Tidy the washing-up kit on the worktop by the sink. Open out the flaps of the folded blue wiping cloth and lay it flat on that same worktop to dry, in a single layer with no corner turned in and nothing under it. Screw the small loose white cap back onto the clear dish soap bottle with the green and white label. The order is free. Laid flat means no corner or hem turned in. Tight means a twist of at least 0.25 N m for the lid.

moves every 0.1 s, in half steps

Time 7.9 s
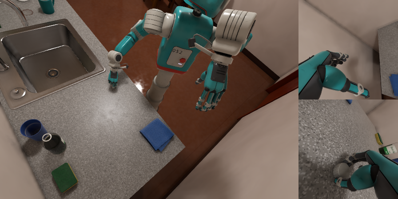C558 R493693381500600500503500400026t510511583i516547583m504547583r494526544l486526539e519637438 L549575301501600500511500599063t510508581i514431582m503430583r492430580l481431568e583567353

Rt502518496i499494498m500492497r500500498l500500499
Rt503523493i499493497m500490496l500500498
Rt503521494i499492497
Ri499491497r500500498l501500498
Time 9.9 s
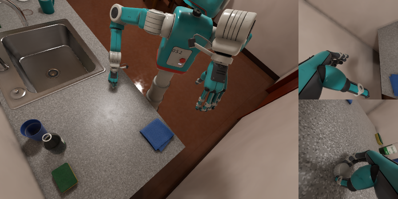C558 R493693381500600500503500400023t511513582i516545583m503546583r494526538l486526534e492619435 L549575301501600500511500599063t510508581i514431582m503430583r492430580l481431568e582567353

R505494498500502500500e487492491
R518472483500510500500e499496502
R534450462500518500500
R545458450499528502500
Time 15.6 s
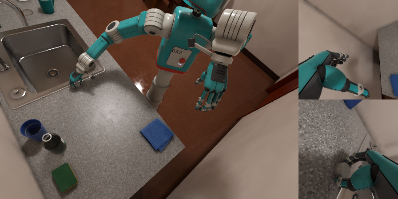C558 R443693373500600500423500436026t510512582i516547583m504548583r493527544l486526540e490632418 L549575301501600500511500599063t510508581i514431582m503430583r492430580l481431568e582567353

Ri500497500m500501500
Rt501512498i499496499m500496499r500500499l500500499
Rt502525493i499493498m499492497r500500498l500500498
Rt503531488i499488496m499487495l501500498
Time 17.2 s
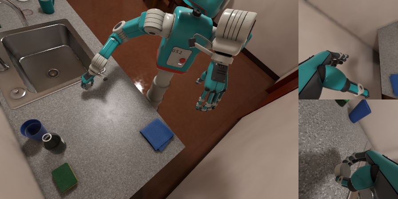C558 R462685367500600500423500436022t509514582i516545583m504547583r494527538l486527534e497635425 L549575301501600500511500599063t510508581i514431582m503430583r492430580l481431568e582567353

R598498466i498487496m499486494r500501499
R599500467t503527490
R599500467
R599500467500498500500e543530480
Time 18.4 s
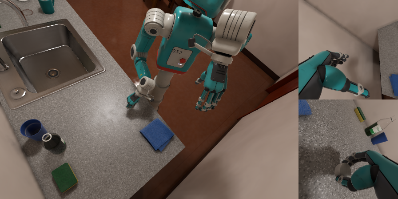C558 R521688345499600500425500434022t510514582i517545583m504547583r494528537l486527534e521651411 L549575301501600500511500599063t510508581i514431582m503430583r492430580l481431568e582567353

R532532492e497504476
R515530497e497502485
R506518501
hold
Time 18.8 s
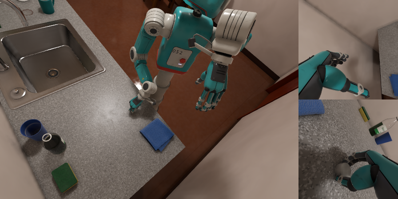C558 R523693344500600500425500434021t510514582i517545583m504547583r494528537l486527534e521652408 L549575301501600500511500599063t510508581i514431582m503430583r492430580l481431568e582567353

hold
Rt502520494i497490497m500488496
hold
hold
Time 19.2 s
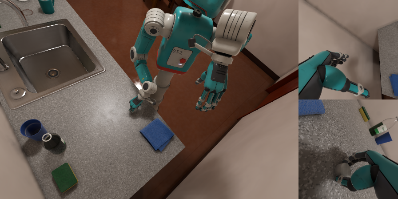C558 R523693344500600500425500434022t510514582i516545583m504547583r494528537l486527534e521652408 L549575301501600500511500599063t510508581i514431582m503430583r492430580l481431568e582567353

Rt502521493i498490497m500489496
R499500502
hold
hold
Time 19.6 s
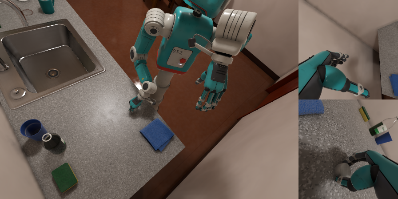C558 R523693344500600500425500434023t510513582i515545583m505546583r494528537l486527534e521651408 L549575301501600500511500599063t510508581i514431582m503430583r492430580l481431568e582567353

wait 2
Lr500505501l500501501
Li501500500m501500500r500525498l501513504
Li502500500r501542480l504534499
Lm501500500r502536467l505541481
Lm501500500r501519469l503529469
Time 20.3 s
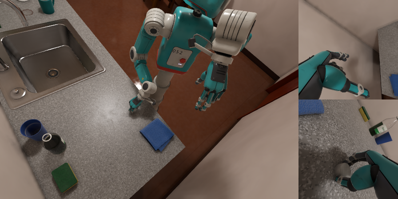C558 R523693344500600500425500434023t510513582i515545583m505546583r494528537l486527534e521652408 L549575301501600500511500599063t510508581i515431582m503430583r492464571l484455571e582567353

Ll501511475
Ll500500487
Ll500500497
Rt501512498i499495499m500495499 Lr500500497l500499497
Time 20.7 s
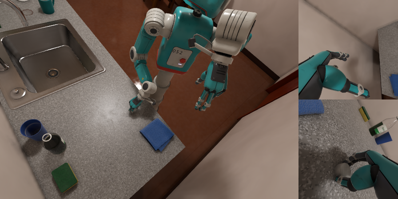C558 R523693344500600500425500434023t510513582i515545583m505546583r494528537l486527534e521652408 L549575301501600500511500599063t510508581i516431582m504430583r493474547l486475541e582567353

Rt499500500i500499500m500499500 Lr500499497l500500499
Rt500498500i500502500m500502500
Rt500496500i500504500m500504500 Lr500500499l501500500
Rt501491500i500511500m500511500r500500501l500500501
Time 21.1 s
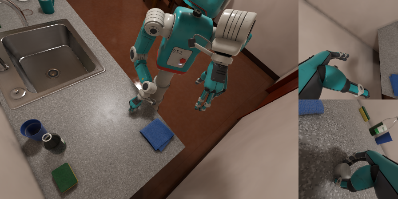C558 R523693344500600500425500434028t510510582i516547583m505548583r494528537l486527534e521652408 L549575301501600500511500599063t510508581i516431582m504430583r493473544l486474540e582567353

Ri500510500r500498502l500499502
Rt500495500m500506500r500499504
Rt499500500r500499502l500499503
R502486501r500500502 L501506510500502500500t500498501i500502501m500502500
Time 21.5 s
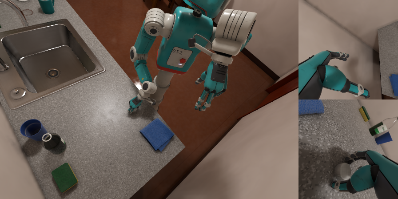C558 R523693344500600500425500434044t510504582i516557583m505557583r494527540l486526537e521652408 L549575301501600500511500599063t510508581i516431582m504430583r493473544l486474540e582567353

R501468503r500500503l500499503 L500518521500508500500
R499454502 L500530530500512500500e567508468
R496448500498500499500i500501500m499501500 L500536534500514500500t500497500i500503500m500503500
R475438491486508497500r500500501 L493544542500518500500t500487502i499505501m500506500r500500499l500500499
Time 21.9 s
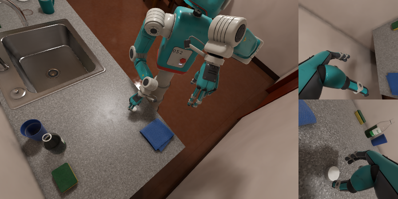C558 R522683344501600498425499434043t510504582i516557583m504558583r494527543l486525539e520651408 L548581306501600500520500598061t510505582i516434583m504433583r493473544l486474540e594568348

R450430484473518495500t500498500i500502500m500502500 L488552548500522500500t500496500i500501500m500504500r501500500
R430428478464522494500i500501500 L486558551500522500500t500492501i500503500m500504500
R419430472461524492500t500498500i500502500m500502500 L486562551502522501500t501480499i500511501m500511500r500500498l500500499
R416430470459526492500 L484562550502524501500t500497500i500502500m500504500r499500500l500500501
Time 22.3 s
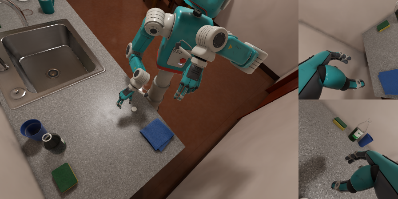C558 R507668337503596473415489449047t509503582i516559583m504560583r494527543l486525539e515650409 L545594316500600500535500594037t510489584i515442584m504442583r494473543l486474539e601574343

R418430471457528491500t500498500i500502500m500502500e473494487 L485562549500524500500t501484498i499508501m500510499r499500499l500500499
R418430471456528492500 L485560544500522500500t499507499i500501499m500500499r500500501l500500501
R418430471458526493500t500497500i500502500m500502500 L484558542500520500500t499510499i500498499m500496500e502522492
R419432472458526493500 L484556539500520500500
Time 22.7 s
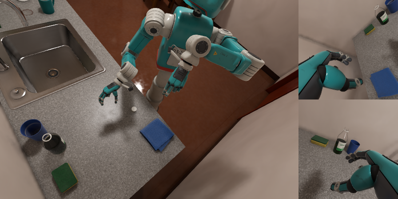C558 R488653330501583444406482472051t509500582i516561583m504561583r494527543l486525539e510649406 L541607325501600500550500587041t510493583i515442583m504442582r493474543l486474539e603580341

R419432472459526492500t500498500i500502500m500502500 L484558537500520500500t500507499i500497499m500496500
R420434471459526492500 L482560538502520501500m500499500
R422434467458526493500t500498500i500503500m500503500 L482562538502520501500i500499500m500501500
R422436463456528492500 L482562538500520500500i501500500
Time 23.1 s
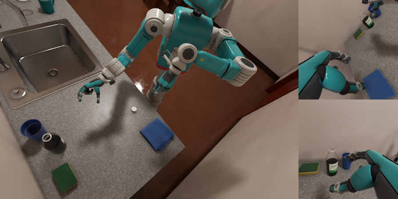C558 R471639323492563422402483496056t509498582i516564583m504564583r494527543l486525539e507647397 L537620333500600500562500578047t510497582i515440583m504441582r494473543l486474539e602586339

R425438457457528491500t501497500i500504500m500504500e487482432 L482562538500522500500t500499500i500501500
R426442451456528492500i500502500e489474424 L481562540500522500500i500502500
R426444444455530491500t500496499i500503499m500504499e495466413 L481562540500520500500t500498500i500501500
R428446440455530491500 L482560538500520500500t500499500i500501500m500501500
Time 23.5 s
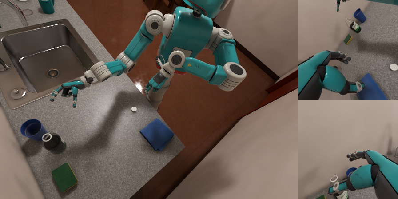C558 R453627311478536409403493521063t510495582i516567583m504568583r494527543l486525539e505642381 L532634340501600500574499568045t510496582i516441583m504441583r494473543l486474539e598593338

R436450442458528493500 L484556534499518502500
R463466464473516495500t500499500i500501500 L491536525501512503500
R491486488489506499500
L502500505500500500500
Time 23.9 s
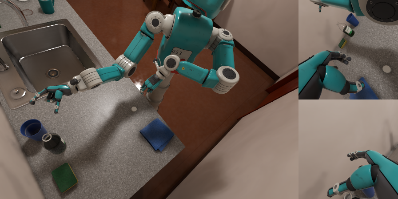C558 R446621304469522407405500532063t510493581i516569582m504569582r494527543l486525539e505635370 L530640344500600500578500562044t510496582i516442583m504442583r494473543l486474539e595599339

L503498504
hold
hold
R505496503 L504498500
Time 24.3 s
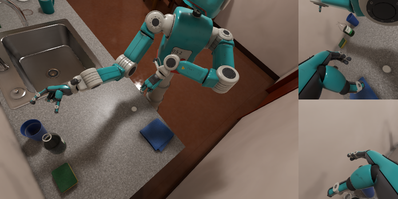C558 R446621304469522407405500532063t510493582i516569582m504569582r494527543l486525539e505635369 L530640344500600500578500562044t510496582i516442583m504442583r494473543l486474539e595599339

L506498501
hold
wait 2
Ri500501500
Rt500495498i499506497m500503499r500500504l501500501
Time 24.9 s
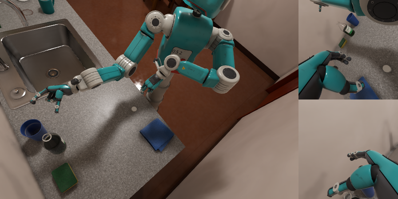C558 R446621304469522407405500532063t510493582i516570582m504569582r494527543l486525539e505635370 L530640344500600500578500562044t510496582i516442583m504442583r494473543l486474539e595599339

Rt500489494i499513493m499510495r499506520l501499510
Rt500485490i498515490m499515491r497532533l498514527
Rt499487491i499514490m499513492r498556523l493541526
Rt500492493i499511491m499510493r499556505l493558504
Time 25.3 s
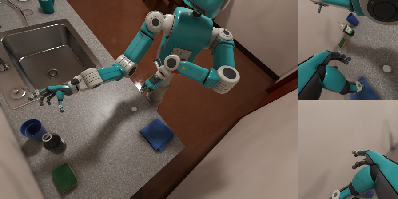C558 R446621304469522407405500532063t510478572i514584575m503584574r492565578l482548570e505635370 L530640344500600500578500562044t510496582i516442583m504442583r494473543l486474539e595599339

Ri500507494l495544492
Rl499520488
Rl500506493
R505502503i500502497 L503502504
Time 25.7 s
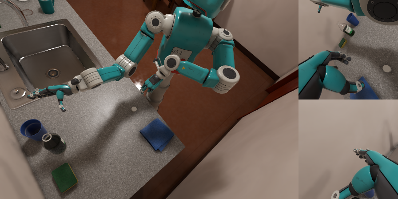C558 R446621304469522407405500532063t510476570i514587572m503588571r492588569l479581557e505635370 L530640344500600500578500562044t510496582i516442583m504442583r494473543l486474539e595599339

R505510503e511508488 L503510504e500522500
R503522504e517520482 L504522502e503548499
R503532504e515532481 L504534502e503566499
R503544504e516538484 L504544502e500574500
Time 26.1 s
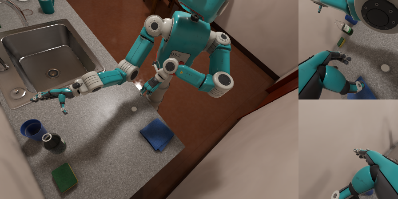C558 R446627304469522407405500532063t510476570i514587572m503588571r492588569l480582555e508640367 L530646344500600500578500562044t510496582i516442583m504442583r494473543l486474539e596607339

R503552504e518540484 L503554504e501578503
R503548504e514538487 L503550504e501570503
R503542504e508536489 L503544504e499560502
R503536504e506534489 L503538504e500552500
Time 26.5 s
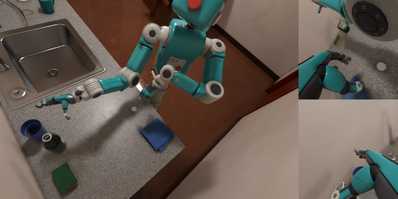C558 R446638304469522407405500532063t510476570i514588571m503588571r492588569l479582555e511649365 L530656344500600500578500562044t510496582i516442583m504442583r494473543l486474539e596622339

R503536504e506534489 L504538502e500552500
R504536502e506534489 L504536502e500552500
R504538502e506536489 L504540502e499554502
R503536504e506536489 L502538501e497552501
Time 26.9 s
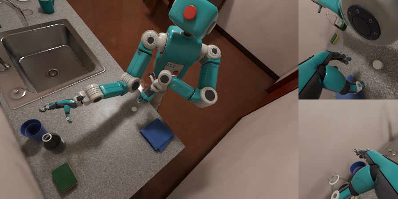C558 R446646304469522407405500532063t510476570i514588571m503588571r492588569l479582555e512657364 L530665344500600500578500562044t510496582i516442583m504442583r494473543l486474539e596633339

R503536504e506536489 L501538503e497554501
R503540504e506536489 L503540504e499556502
R503538504e506536489 L503540504e499556502
R503536504e506536489 L504538502e499554502
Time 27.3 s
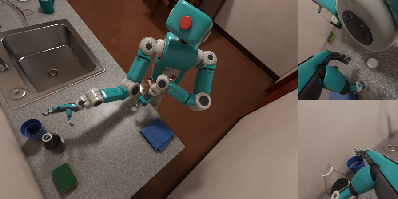C558 R446655304469522407405500532063t510476570i514588571m503588571r492588569l479582555e514665362 L530673344500600500578500562044t510496582i516442583m504442583r494473543l486474539e595645339

R504536502e507536488 L504538502e497554501
R504538505e508536486 L504538502e496558503
R503532504e508534486 L503534504e496558503
R503520504e506524485 L501522503e494550503
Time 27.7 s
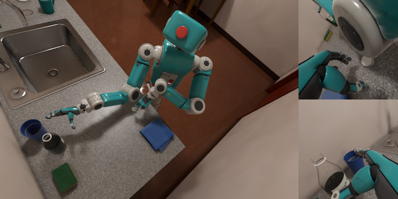C558 R446662304469522407405500532063t510476570i514588571m503588571r492588569l479582555e515674360 L530681344500600500578500562044t510496582i516442583m504442583r494473543l486474539e595657340

Re505510487 L501510503e495532504
Le498514504
hold
hold
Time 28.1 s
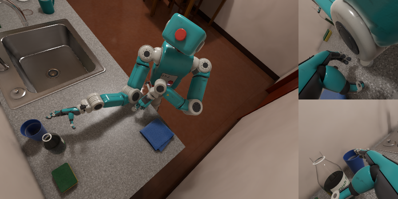C558 R446662304469522407405500532063t510476570i514588571m503588571r492588569l479582555e516675359 L530682344500600500578500562044t510496582i516442583m504442583r494473543l486474539e594661341

hold
hold
L504500502
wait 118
R499506490t500503504i500495503m500495504r500495504l501497503
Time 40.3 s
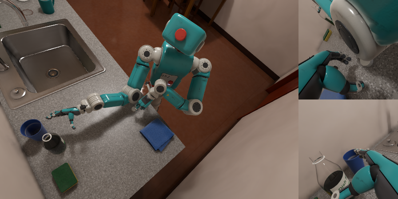C558 R446663304469522407405500532063t510476570i514588571m503588571r492588569l480582555e516675359 L530682344500600500578500562044t510496582i516442583m504442583r494473543l486474539e594661341

R494514477t500503502i500487507m500499500r500490507l502493507
R490514472t500509506i500485508m500497501
R490514472t500503503i501494503m500495504r500495503l501496504
R491514470t500507505i501500499m500491507r500497502l500499501
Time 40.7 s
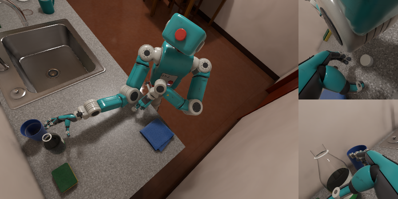C558 R444667297469522407405500532063t510482576i514572581m503583575r492578575l482574564e514671356 L530682344500600500578500562044t510496582i516442583m504442583r494473543l486474539e594661341

R490512467t500503502i500500499m500501500r500497502l500499501
R490510472t500497498i500502498m500496502r500497502
R492508477501502498500t500501500m500495503
R494504481t500503501m500495503 L501500503t500501500
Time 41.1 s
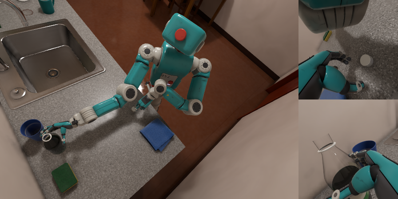C558 R440670290468522408406501533063t510483576i514571581m503577579r492575577l482573564e510662352 L530682344500600500578500562044t510496582i516442583m504442583r494473543l486474539e594661341

R503498486500498500500t500504502i500503498m500496502 L489508503
Rt500503502i500503498 L475520505i500499500m500499500
Rt500499500i500499500m500499501r500498501l500496503 L470530504e476502507
Rt500501501i500503498r500500501l499501499 L473534504t500499500i500501500m500501500e480496503
